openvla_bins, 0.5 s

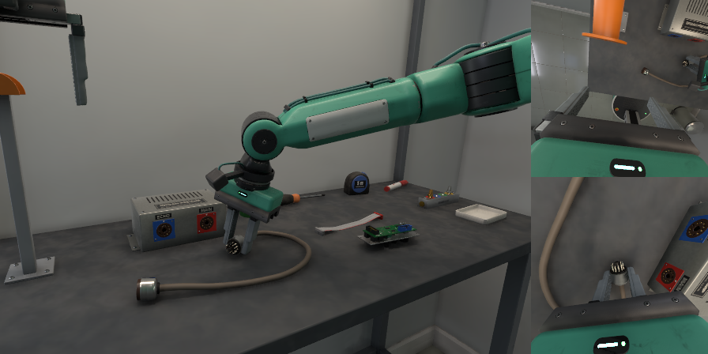R -52 121 626, -23 91 34, -86 -35 37, 30. L -265 -88 354, -2 97 24, 87 -10 48, 110. Camera 290, 2 -97 -24

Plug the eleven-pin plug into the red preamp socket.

126 110 121 101 194 109 1 128 128 128 128 128 128 255
